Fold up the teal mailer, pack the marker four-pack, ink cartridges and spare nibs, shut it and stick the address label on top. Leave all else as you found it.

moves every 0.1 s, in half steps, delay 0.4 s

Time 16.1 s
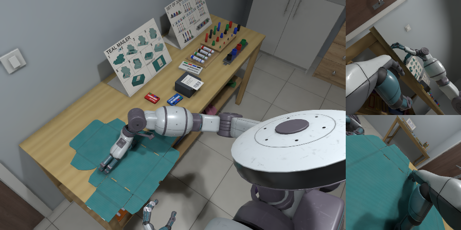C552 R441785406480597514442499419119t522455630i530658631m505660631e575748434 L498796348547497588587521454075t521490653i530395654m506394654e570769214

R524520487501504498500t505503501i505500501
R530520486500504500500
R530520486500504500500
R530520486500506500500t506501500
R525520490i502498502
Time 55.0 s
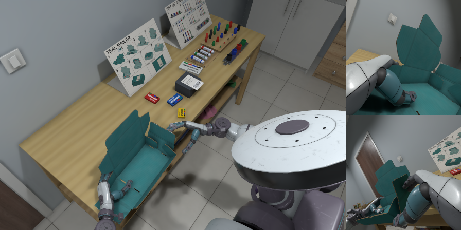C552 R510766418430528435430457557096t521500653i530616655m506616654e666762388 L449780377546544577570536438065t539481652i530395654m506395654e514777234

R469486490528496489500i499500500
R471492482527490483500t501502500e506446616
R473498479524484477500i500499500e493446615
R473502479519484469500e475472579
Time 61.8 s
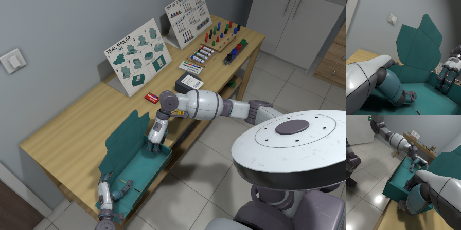C552 R489775418500600500447500415009t523545651i530574653m506575653e610739446 L449780377546544577570536438065t539480652i530395654m506395654e514777234

Rm500502501
hold
R496498502
R496490502
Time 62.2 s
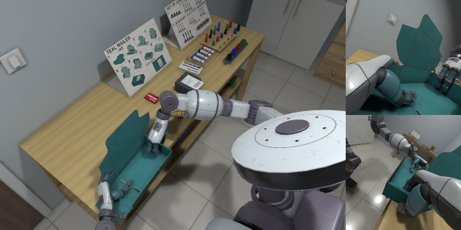C552 R489775418500600500447500415027t522535652i530582654m506582654e609740446 L449781377546544577570536438065t539480652i530395654m506395654e514777234

R497476505
R496462510
R491446511
R487436511
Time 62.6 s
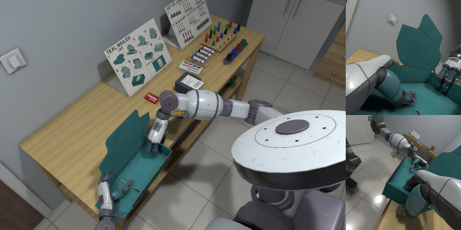C552 R489774418500600500447500415030t521533653i530582654m506583655e609739447 L449781377546544577570536438065t539480652i530395654m506395654e514777234

R492446514
R504470524
R510496525
R508514517
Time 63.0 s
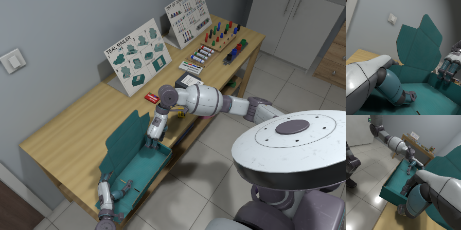C552 R488764419499600500447500415030t521533653i530582654m506583655e608737448 L449780377546544577570536438065t539480652i530395654m506395654e514777234

R503522507
R497520501
R497522498501500498500
R497526498
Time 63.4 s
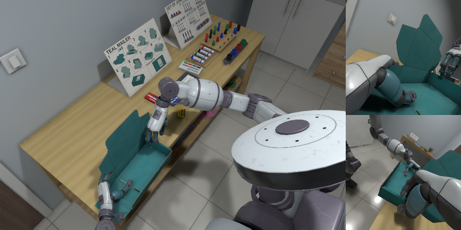C552 R489759423500600500447499415030t521533653i530582654m506583655e607734451 L449780377546544577570536438065t539480652i530395654m506395654e514777234

R497526501
Ri499501500m499505504
Rm499507505
R500522504m499508506
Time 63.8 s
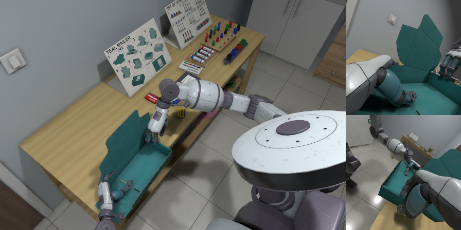C552 R489761422499600499447499415028t521533653i530582654m506580652e608734450 L449780377546544577570536438065t539480652i530395654m506395654e514777235

Rt500499500i500501500m499510506
R498508503t500495500i500504500m499515507
R496488500t500492500i500507500m499521506
R481480481503500499500m499522505
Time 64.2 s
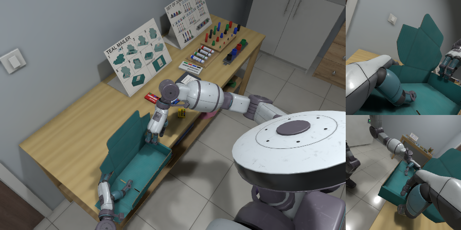C552 R489761422498600499447499415028t521533653i529583654m506579651e608735450 L449781377546544577570536438064t539480652i530395654m506395654e515777235

R461482453507500504500m500509501 Lt488512501
R447492433507500507500m501495498 L503516507498502496500t487512501i500500501
R444498426508500510500m501492497 L500502507493502489500i500499500m500498500
R454522441505500510500m500494498 L493490500488504481500i500497500
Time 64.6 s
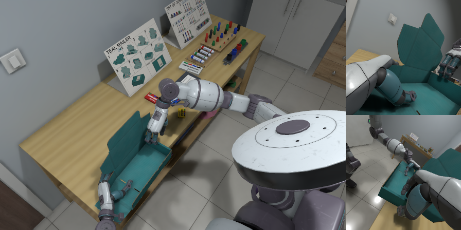C552 R488759422499600500447499415044t521527653i529589654m505594657e607734450 L449781377546544577570536438064t539480652i530395654m506395654e515777234

R472550462503500507500m500497499 L481480486486508477500m500498500
R488574481 L461482464487518476500t488507500
R496580495 L444490442492528474500t492502500m500499500
R498576499 L438498429495532474500t496500500
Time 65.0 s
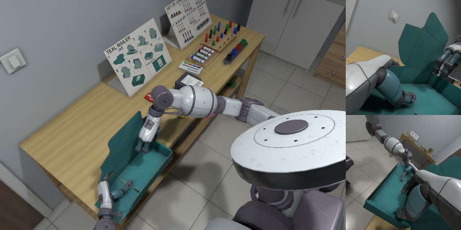C552 R478757408494600505447501415046t521525653i529590654m506593655e598737448 L449780378549543576572529437070t534484653i530395655m506394654e512777234

R500562500 L442500427497532475500
R501546498 L472500438497524482500
R502538501 L515502453
R503534502 L548506471
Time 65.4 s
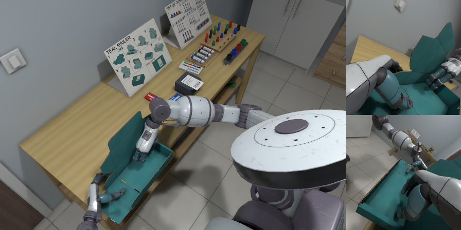C552 R475774405492600506447501415046t521525653i529590654m506591654e598744442 L440776366570536562563509423080t521493654i530393655m506392654e495769230

L558506489
R502534504i501503501 L556506508498496499500
Rt501503500i501501501m500499500 L556504523498490499500
Rt501507499i501498500m500498499 L554502535500486500500i500502500
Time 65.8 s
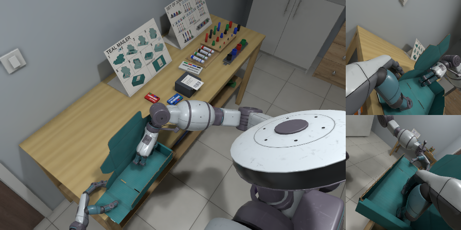C552 R475778404491599505447499415045t521525653i529589654m506591654e599746441 L440776356578531554556504417080t521492654i530392654m506392654e491766227

R502534504503500499500t501511499i500496500m500496499 L546502544501484498500
L540502550501484498500i501501500
Rt501509499m500499500 L537504551500486500500
L516502524500492500500
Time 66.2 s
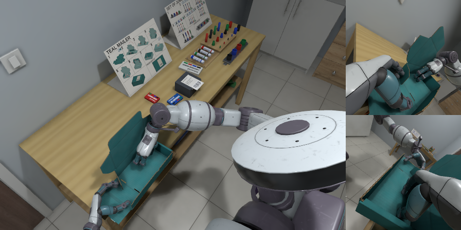C552 R475778404491599505447499415045t521525653i529589654m506590654e599746441 L452776358575532558560504420080t521492654i529392654m506392654e500768222

Rt502503500i501498501m500502501 L487500483500500500500t500501500i500501500
Rt501501501i501499501 L462502451500506500500t500497500i500503500m500503500
Rt501500501i501500501 L449502434500510500500m500502500
Rt501499501m500501500 L451502430498512499500t501486500i499509500m500505500
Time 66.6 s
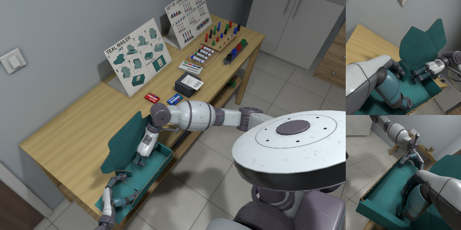C552 R475778404490599505447499415039t520529652i529589653m506587654e599746441 L460776368569531566568504427079t521492654i530393654m506393654e508771223

Rt501498500m500501500 L462502432498512499500t501473497i499518499m500509499
Ri500501501 L491504438500500500500t501472496i500519498m500511498
Rm500501500 L523504446501482498500t499507500i500498500m500501500
Rt501498501i500502501 L545502462500466500500t499515502i500494501m500500501
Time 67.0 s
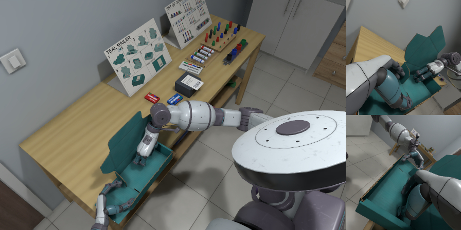C552 R475778404490599505447499416039t521529653i529588654m506589654e599746441 L453776356571531563565504424074t521490654i530396654m506395654e506769219

L549500481500458500500t499511502i500495501m500502501
L546502502500460500500t500495500i500504500m500501500
L535504519501464498500t501484498i500509499m500503499
L521502523501476498500t500499500i500499500m500502500
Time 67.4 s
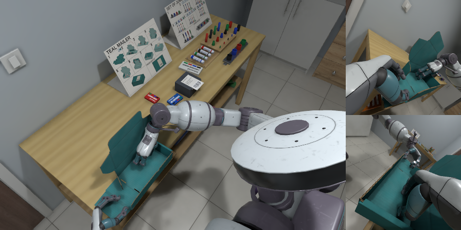C552 R475778404490599505447499415040t521528652i529588654m506590654e599746441 L454776344568531567569504428047t522473652i530408654m506402654e511765209

L508500514
hold
hold
L497504505t500502500
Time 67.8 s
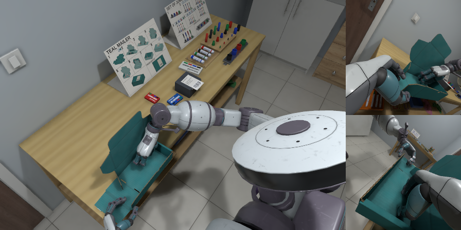C552 R475778404490599505447499415040t521529653i529588654m506590654e599746441 L462776345547531583586504449042t522470652i530412654m506405654e532765202

R504532505t501497500 L486504515500502500500t500503500i500498500m500498500
R504528505 L472504527500504500500
L462504535498504499500
L462504540498504499500
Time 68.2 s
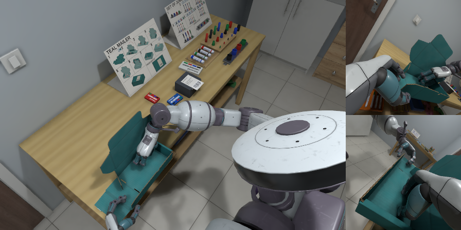C552 R475778404490599505447499415040t521529653i529588654m506590654e599746441 L462776346546531583587504451050t521477653i530407654m506406654e535766203

L471502543
L482502548500504500500
L497502547500506500500
L506502548500506500500
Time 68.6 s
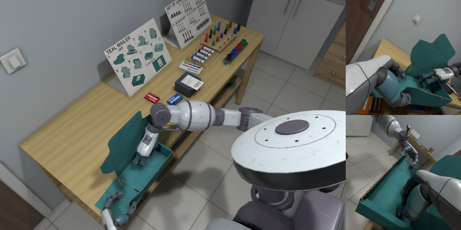C552 R475778404490599505447499415040t521529652i529588654m506590654e600746441 L457776351548531582586503449055t521480653i530405654m506404654e529768206

L515502544t501499500
L522502541
L524502541
L524502541500500500500
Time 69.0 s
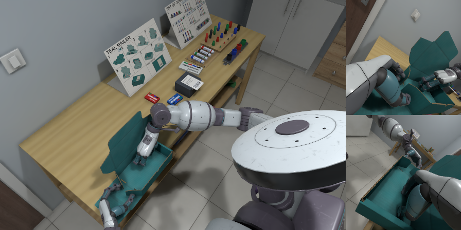C552 R475778404490599505447499415040t521529652i529588654m506590654e600746441 L454776360551531580584504445055t521480653i530405654m506404654e521771214

L525504539
L525504539
L525502539t501501500i501499500
L525502539
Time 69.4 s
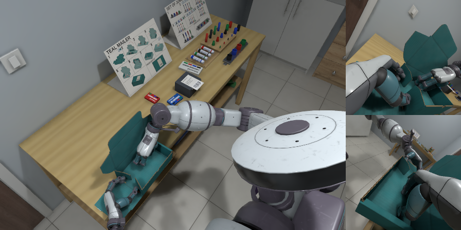C552 R475778404490599505447499415040t521529652i529588654m506590654e600746441 L459776369552531580583504445054t521479653i530405654m506404654e521774221

L524502538
L520502533
L512502522t500501500i499500500
Lm500499501
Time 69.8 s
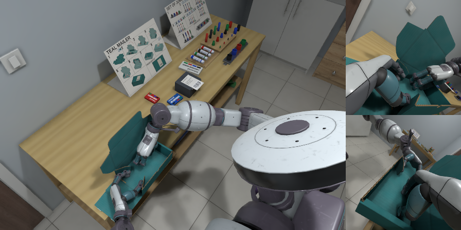C552 R475778404490599505447499415040t521529652i529588654m506590654e600746441 L465776377552531580583504445054t522479653i530404654m506404654e523776226

hold
L496502500t500501500
L484502481
L468502457t500502500
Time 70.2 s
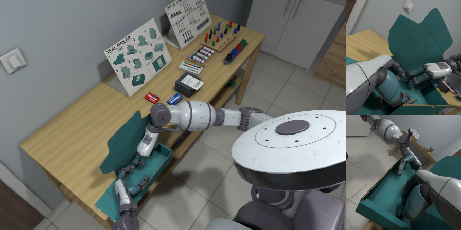C552 R475778404490599505447499415040t521529652i529588654m506590654e600746441 L468776381552531580583504445055t522479653i530404654m506404654e525778230

L453500436e479478450
R502528504 L445498424e480474445
L442498422m500500499e480472445
L450500425t500502500i500498500m500498499e487472448
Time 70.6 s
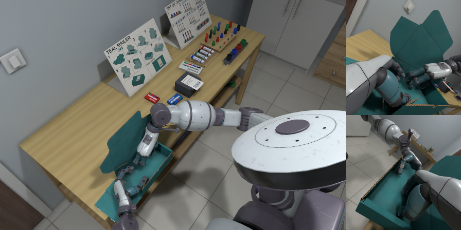C552 R475778404490599505447498415040t521529652i529589654m506590654e600746441 L466776378552531580583504445055t522479653i530404654m506404655e524777228

L480504429504500498500t500504500i500495500m500495500e521480454
L513506428509498496500t500501500i500498500m500498500
L540510412518496494500t500503500i500497500m500496500
L550510392524494491500t500501500i500499500m500499500
